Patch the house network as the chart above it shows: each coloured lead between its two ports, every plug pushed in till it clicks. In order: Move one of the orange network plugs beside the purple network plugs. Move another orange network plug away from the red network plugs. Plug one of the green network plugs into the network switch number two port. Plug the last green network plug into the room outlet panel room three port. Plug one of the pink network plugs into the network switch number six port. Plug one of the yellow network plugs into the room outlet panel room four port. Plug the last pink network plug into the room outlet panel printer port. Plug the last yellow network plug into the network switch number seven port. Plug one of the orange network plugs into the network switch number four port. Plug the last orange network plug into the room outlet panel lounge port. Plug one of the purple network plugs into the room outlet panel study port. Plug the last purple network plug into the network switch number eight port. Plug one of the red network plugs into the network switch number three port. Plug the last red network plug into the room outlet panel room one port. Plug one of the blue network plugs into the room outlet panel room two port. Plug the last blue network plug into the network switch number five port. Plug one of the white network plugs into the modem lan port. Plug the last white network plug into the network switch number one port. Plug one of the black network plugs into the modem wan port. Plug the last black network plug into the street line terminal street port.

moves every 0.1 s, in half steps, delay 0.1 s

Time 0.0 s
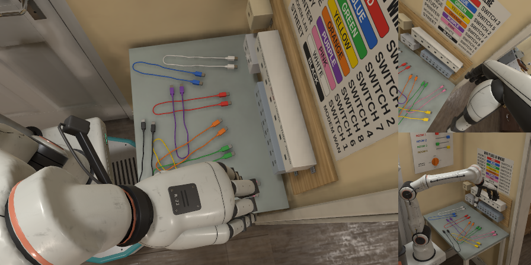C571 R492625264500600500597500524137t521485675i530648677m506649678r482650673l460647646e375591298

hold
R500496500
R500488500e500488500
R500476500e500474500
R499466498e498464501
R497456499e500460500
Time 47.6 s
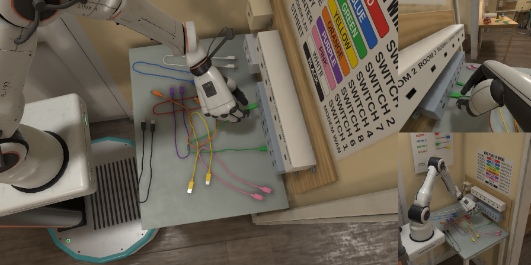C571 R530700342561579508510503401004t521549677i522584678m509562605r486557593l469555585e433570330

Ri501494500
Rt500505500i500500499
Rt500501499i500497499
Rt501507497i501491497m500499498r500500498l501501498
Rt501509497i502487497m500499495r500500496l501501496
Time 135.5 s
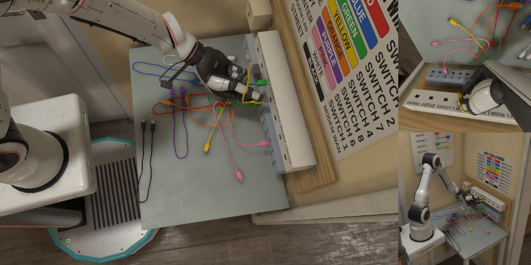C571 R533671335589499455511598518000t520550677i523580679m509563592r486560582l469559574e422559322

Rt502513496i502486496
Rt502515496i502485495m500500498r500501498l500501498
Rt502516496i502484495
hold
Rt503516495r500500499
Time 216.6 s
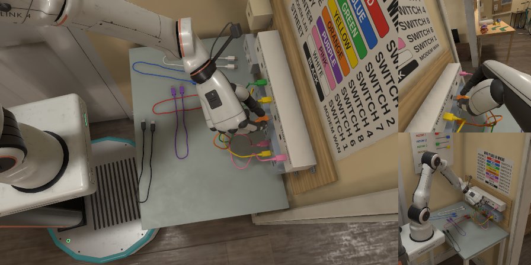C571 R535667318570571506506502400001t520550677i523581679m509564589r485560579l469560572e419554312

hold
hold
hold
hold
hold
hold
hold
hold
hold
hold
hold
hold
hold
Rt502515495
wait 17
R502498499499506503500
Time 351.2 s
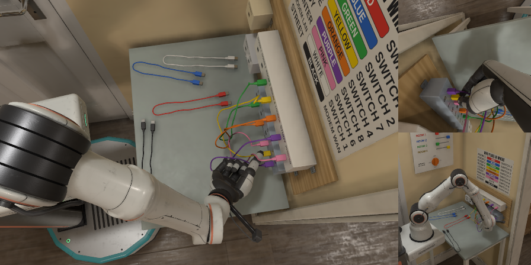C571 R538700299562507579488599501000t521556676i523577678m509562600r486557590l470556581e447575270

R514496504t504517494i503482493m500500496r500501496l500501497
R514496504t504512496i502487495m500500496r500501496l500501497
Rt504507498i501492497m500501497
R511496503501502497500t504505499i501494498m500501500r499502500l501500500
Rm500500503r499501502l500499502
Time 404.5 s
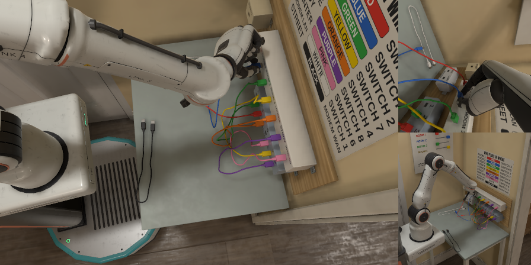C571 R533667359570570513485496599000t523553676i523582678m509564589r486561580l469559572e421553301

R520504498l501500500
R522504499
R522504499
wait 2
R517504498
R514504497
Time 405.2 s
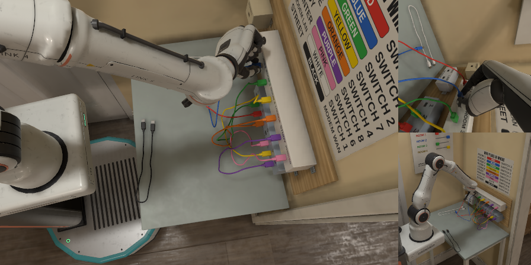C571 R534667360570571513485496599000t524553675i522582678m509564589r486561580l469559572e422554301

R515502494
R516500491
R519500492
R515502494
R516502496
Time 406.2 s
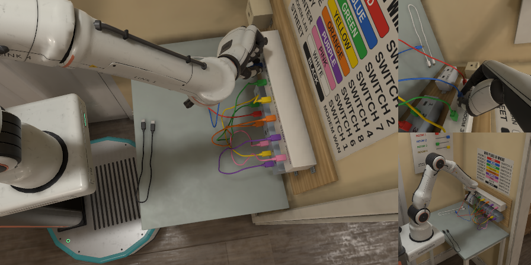C571 R535667359570570513485496599000t523553675i523583678m509564589r486561580l469559572e422554301

R495500498t501506498i501494498
Rt501500500i500501500
Rt501499500
hold
Ri500499500
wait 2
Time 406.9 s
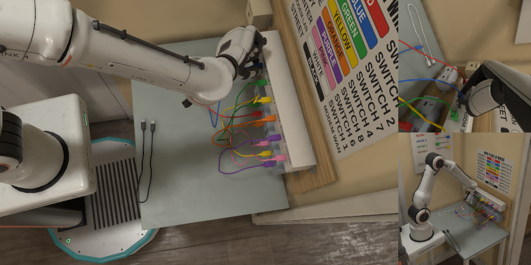C571 R535667359570570513486496599003t523551676i523585679m509564589r486561580l469559572e421553301

Rt501501499i500499499
R497498499
Ri500498499
Rt500502499
R497498499t499501500i500497499m500498515r500496513l501496512
Rt499506499i501492498m500498512r500497510l501497509
Rt500511497i502487496m500500505r500499504l501499503
R495492498t500512497m500500495r500501496
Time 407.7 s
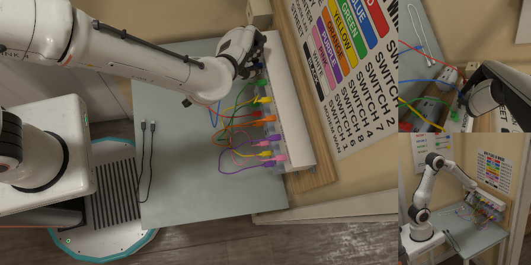C571 R534667359570570513486496599000t522551676i523583678m509562601r486558590l469556582e421553301

R492482498t500510498i501489497
R478468498t500507498i500492498m500500496r500501496l501501497
R459454500t500505498i500495498m500500496r500501496l501501497
R441458514501502497500t500499500i500501500m500500499r500500499l500500499
R429480536503506494500t499493502i499507502m500501505r500500504l500498505
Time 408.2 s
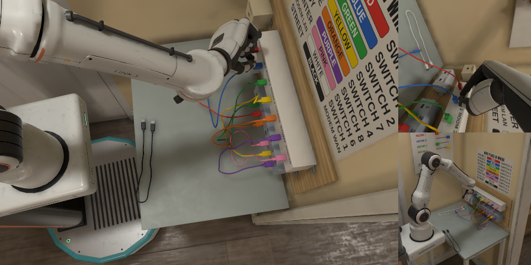C571 R527660360571570513486496599000t522556674i523577676m510562593r486559583l470558575e411549299

R426506549503508494500t500490502i499510502r500500506
R434530547498510496500t500493501m499501506r500500505l500500504
R444546539497512499500t500495501l500500502
R444558535496514505500i499502500m499500503r499500503l500500502
R443564529496518509500m500500503l500500502
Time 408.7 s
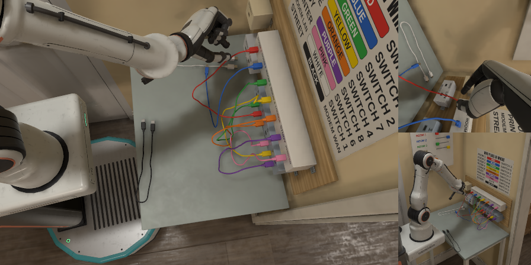C571 R511667371573568505496497600008t522546677i523587678m509563601r486558589l469556581e404547302

R446564530500522513500r500500503l501500502
R454562532507526517500m500500502r500499502l501500502
R464558535510530519500m500499502
R473554535514534522500r500499501l500499501
R482548535518538520500
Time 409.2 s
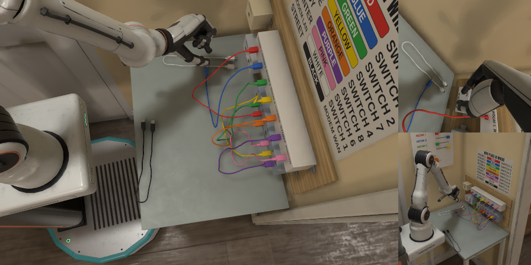C571 R499685380561579492521494598009t522545677i522588678m509562604r486558593l470556584e408550311

R490546533520542516500m500500501
R496546527520546516500l501500500
R501544522520550516500
R507540517519554515500
R509536509517556514500m499500500
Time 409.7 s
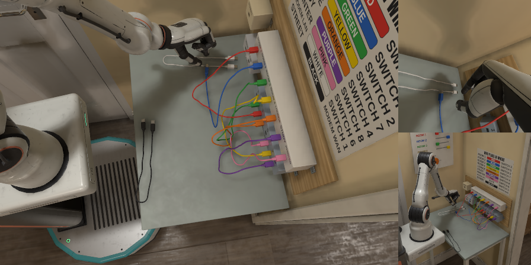C571 R496699388540590486561485577009t522545677i522588678m509562606r486557594l470555585e415557325

R512532501518560516500
R516524496518560516500i501500501
R520514496518560516500
R524504498520560516500i501500500
R523508501522560520500
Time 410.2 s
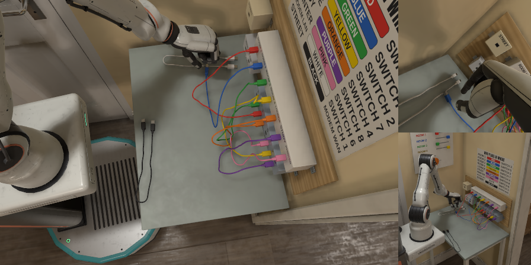C571 R499707389516598486595489530009t522545677i523588679m508562606r486557594l470555585e419563335

R518520504523558522500
R512536501518544517500i499500500
R505548493512526509500
R501544488506512503500
R497530490503504501500
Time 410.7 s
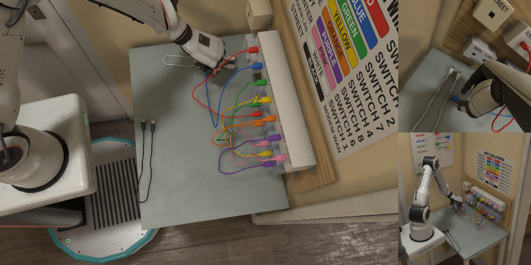C571 R501716390497600500599503490008t522545677i523587678m508562606r486557594l470555585e425570339

R497512495
hold
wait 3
R501498497
Ri501500500m499500500
R501496497
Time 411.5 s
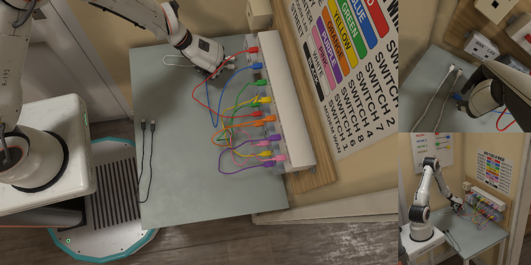C571 R501719389497600501599503490008t522545677i523587678m508562606r486557594l470555585e427572340

hold
hold
Rm499500500
Rt499505500i500497500
Rt499506500i500496500
Rt500506500i501496500
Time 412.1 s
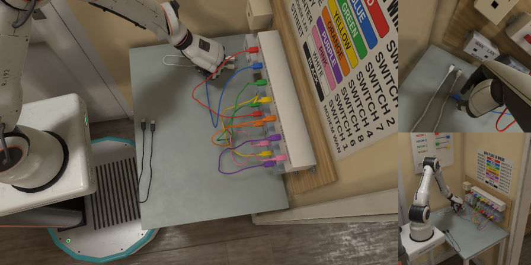C571 R501719389497600501599503490005t521547677i524585678m507562606r486557594l470555585e427572340

Rt500506500i501495500
Rt500505500i501496500
Rt500505500i500496500
Rt500505500i500496500
Rt500505500i500496500m501500500
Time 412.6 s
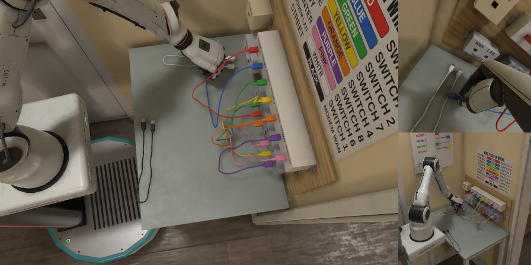C571 R501719389497600501599503490000t521556677i525579678m506562606r486557594l470555585e427572340

Ri500495500
Rt500505498i500496498m501500499
Rt501511496i501489496m501500495r500500496l501501497
Rt500505498i500495498l501500496
Rm501500495r500500496l501500496
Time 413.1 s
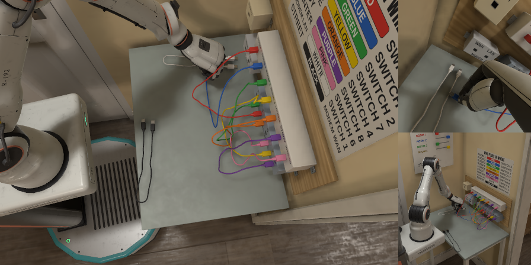C571 R501719389497600501599503490000t521560676i525576678m508562603r486557592l470556583e427572340

Rt501503499i501496499r500500497l500500498
Rt501498500i501501500m500499500r499500500l500500501
Rt501490500i500508500m500500504r500500503l500500503
Rt500487500i498512500m500500506
Rr500500503l500500503
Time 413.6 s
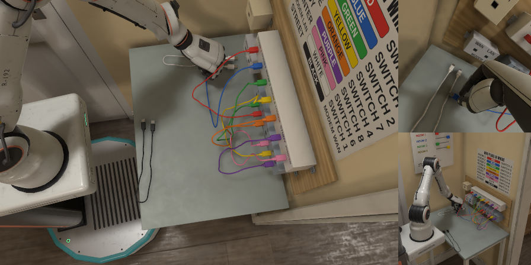C571 R501719389498600501599503490000t522554677i525580678m509562602r486557591l470556582e427572340

Rr500500502
hold
Ri499500500r500500501
hold
Ri499500500
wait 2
R498498505497498499500
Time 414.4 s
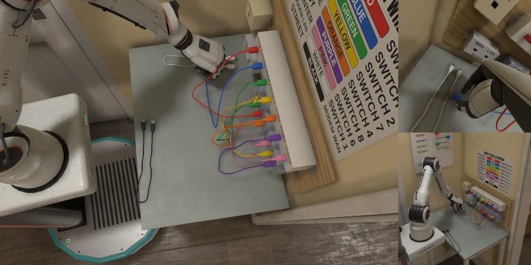C571 R501719389497600501599503490009t521545677i522588678m509562606r486557594l470556585e427572340

R499500512496498500500
R498508508
R498516501498500501500
R499516498
R499510498
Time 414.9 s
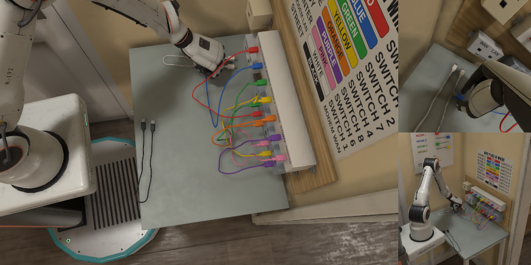C571 R501722391497600498600503490009t521545677i522588678m509562606r486557594l470556585e428574342

R498508496
R498506496
Ri499500500
hold
Ri499501500
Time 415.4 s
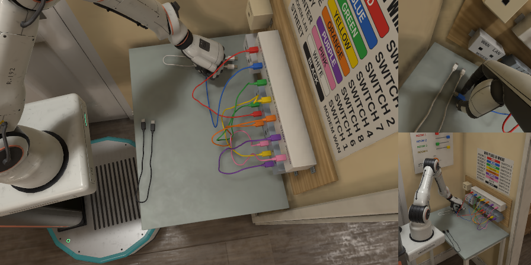C571 R501723391498600499600502490008t521545677i522587678m509562606r486557594l470556585e428575343

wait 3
R498502496t500503500i500499500
Rt500505500i500496500
Rt500505500
R495500496t500505500i501496500
Rt500505500i501495500
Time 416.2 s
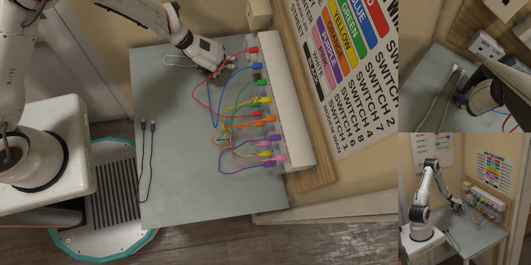C571 R501723391498600499600502490002t521550677i522584678m509562606r486557594l470556585e429575343

R496502497t500505500i501495500
Rt500502499i500497499m500500499
Rt501506497i501494497m500500496r500501497l501500497
Rt501508497i501491497m500499495r500500496l501501496
Ri501492497m500500495r500500496
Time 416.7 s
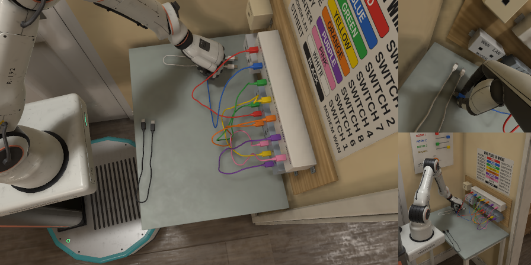C571 R501723391498600498600502490000t522552676i523582678m509562603r486557592l470556583e428575343

Ri501492498m500500495r500500496l501501496
R498504496m500500496r500500496
Rt500508498m500500496r500501496l501501497
Rm500500496r500501496l500501497
hold
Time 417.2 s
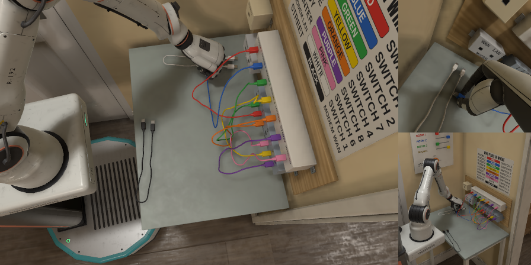C571 R501723391498600499600502490000t521552677i523581678m509562597r486558586l470557578e429575343

R496502497t501511496i501492497m500500496r499501496l500501497
R491494496t501513496i501490497m500500496r499501496l500501497
R479486495500496500500i502489496m500500496l500501497
R454482495500486500500m500501497r500502498l500501498
R425482493500478500500
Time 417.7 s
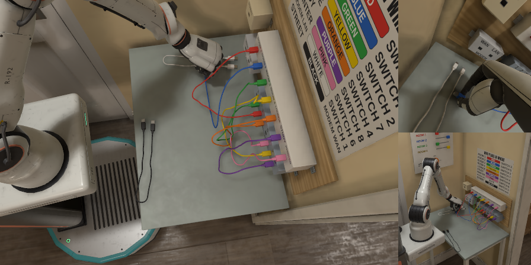C571 R498721390498600498600502493000t522553676i523582678m509563591r486559581l469559573e427574342

R405488488500466500500
R400494484501458502500m500500499r499502499
R413498481501456502500
R426500481501458502500
R435500481502458504500
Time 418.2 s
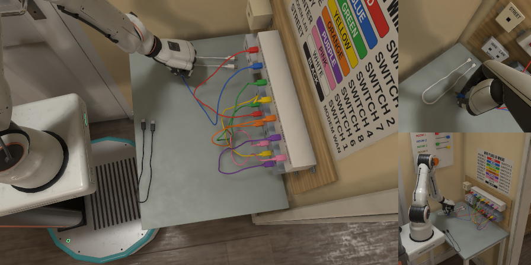C571 R475719387500600497596501528000t522553676i523582678m509564589r485561579l469560572e417564337

R444500480502460504500
R451500481502460504500
R455500484502460504500
R458500482501460502500
R464502483501462502500
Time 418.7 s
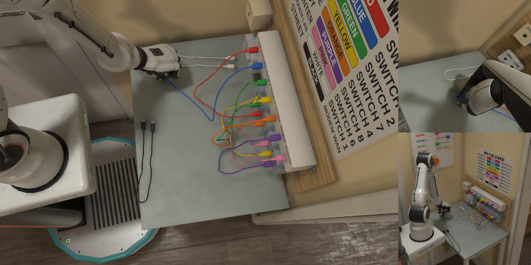C571 R460720383500600497579502562000t522553676i523582678m509564589r485561579l469560572e414559331

R465506485502464504500
R470512487502470504500
R484514491502482504500
R495512496
hold
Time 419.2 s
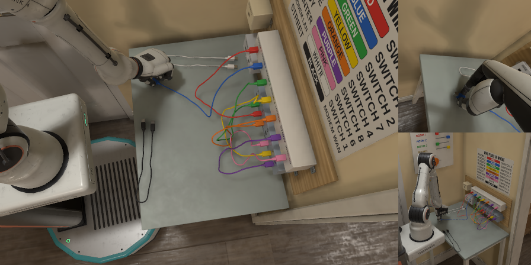C571 R453723380500600496560503580000t522553676i523582678m509564589r485561579l469560572e416559329

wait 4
R499500498
hold
hold
Rt501506498i501494498
Rt500499500i500499500
Ri500501500
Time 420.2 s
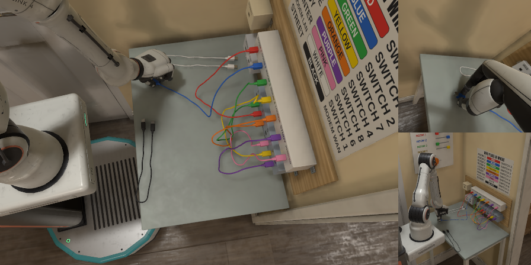C571 R453723380500600497560503580000t522552676i523582678m509564589r485561579l469560572e417560329

Rt500499500i500502500
Rt500499500i500503500
Rt500498500i499504500
Rt500497499i499505500
Ri499505500
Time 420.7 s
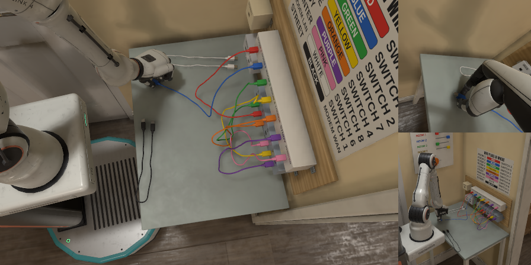C571 R453723380500600497560503580003t521549677i523583677m509564589r485561579l469560572e417560329

Rt500499500i499505500
hold
Ri499502501r501500500l499500500
hold
hold
hold
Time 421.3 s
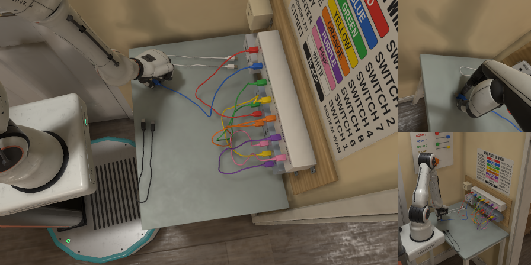C571 R453723380500600497560502580008t521547676i522588678m509564589r486561579l467560572e417560329

R503498501i500500501r499500500l501500500
R504496503
R505494504i500499500
R505492504t500499500m500500501r500500501l501500501
R505490504t500498500i500498499m500501504r500498503l501498503
R506490506m500499506r500499505l501499504
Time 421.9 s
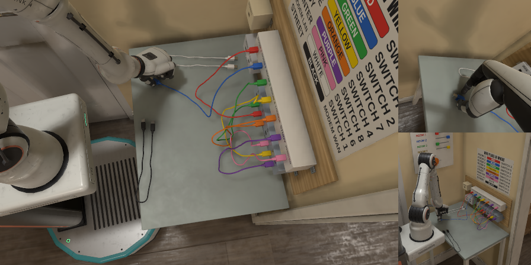C571 R454722381500600497560503580008t521547676i522588678m509563589r486561580l468560573e417559329

R507490508m500499511r500495506l501497507
R507492508i499500500r500498508l500500505
R507492508i500501500m499501506r500500505l501498507
R506492506m499500503r500501505l501498504
R504492503m500500503r500500503l501498504
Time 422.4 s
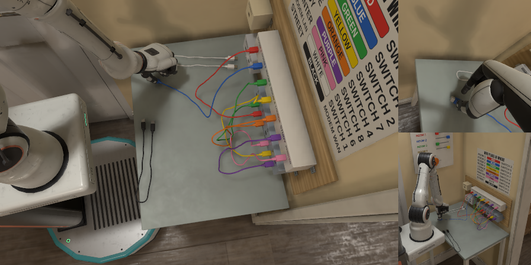C571 R456720384500600497560503580009t521545676i522588678m509563601r486558590l469557582e416559328

R503490501m500500503r500500503
R501492502m500500503r500499502
R500496500
hold
hold
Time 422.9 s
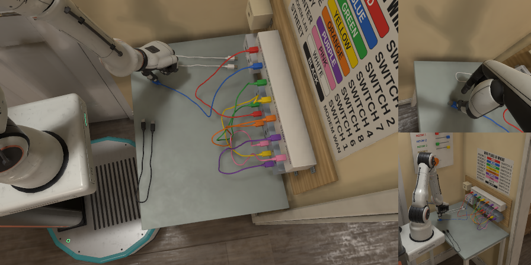C571 R456719385500600497560503580009t521545676i522589678m509562605r486557594l469555585e415558328

hold
R492498486500494500500
R485500476500490500500
R485506476500490500500
R489512483500492500500
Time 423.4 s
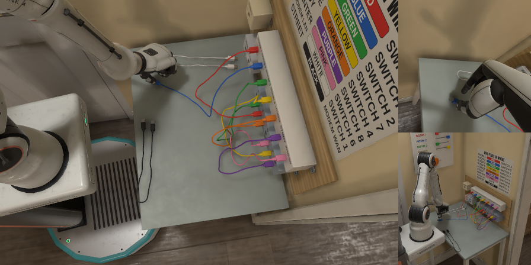C571 R455719382500600497557503582009t521545676i522589678m509562605r486557594l469555585e415557326

R494516489500494500500
R499516494
R502512499
R502504504
R503496505
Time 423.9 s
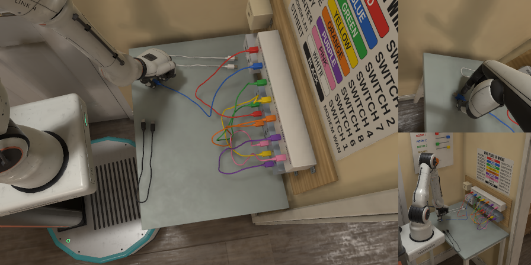C571 R454723380500600497553503584009t521545676i522589678m509562605r486557594l469555585e418560328

R503494505
R506492506
R507492508
R507492508
R504494507
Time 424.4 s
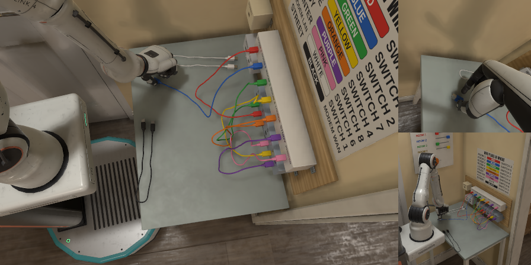C571 R456721383500600496554503584009t521545676i522589678m509562605r486557594l469555585e418559328

R504494507
R507496508
R507496510
R507494510
R504488507
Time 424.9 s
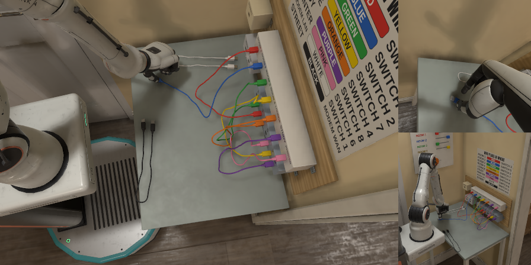C571 R457721385500600496554503584009t521545676i522589678m509562605r486557594l469555585e418560329

R502482504
R503486501
hold
hold
R499498498
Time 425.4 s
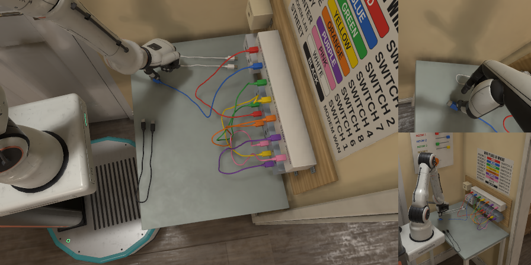C571 R458718386500600496554503584009t521545676i522589678m509562605r486557594l469555585e417558328

hold
hold
hold
hold
R491500487
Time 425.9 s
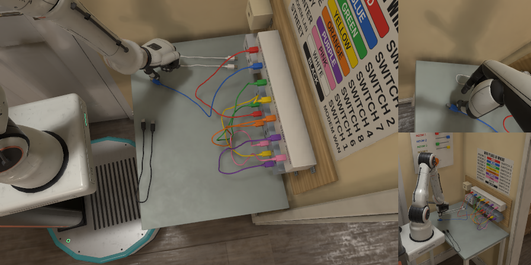C571 R458718386500600496554503584009t521545676i522589678m509562605r486557594l469555585e417558328

R481502474
R481504469
R486510474
R490516482
R495518491
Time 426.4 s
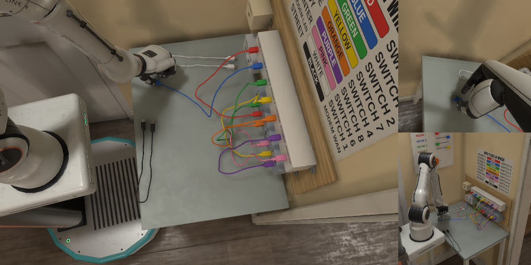C571 R454720381501600497554502584009t521545676i522589678m509562605r486557594l469555585e416558326

R499514498
R501506502
R502500504
R503498505
R506496506
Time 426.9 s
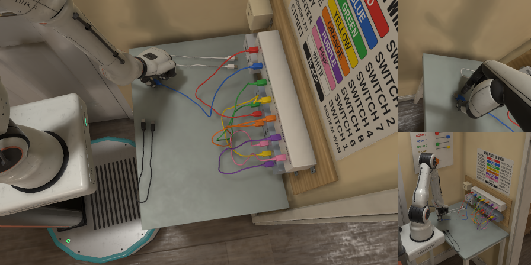C571 R454723381500600496554503584009t521545676i522589678m509562605r486557594l469555585e418560329

R506494506
R504492507
R504494507
R504496507
R504496507
